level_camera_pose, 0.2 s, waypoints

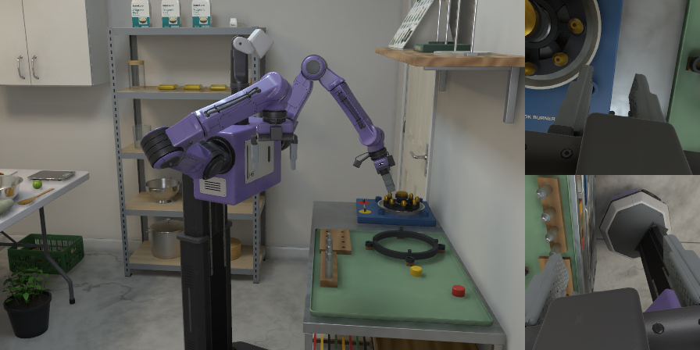R 32 347 1435, 0 100 0, -99 0 -11, 94. L 487 556 1945, 38 92 -8, -20 0 -98, 38. Base. Camera 705, 0 25 97, 100 0 0
R508587609500600500401500489094 L622639736538592492480500402038 B500500500

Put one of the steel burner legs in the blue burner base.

L612638723532594487463499407038
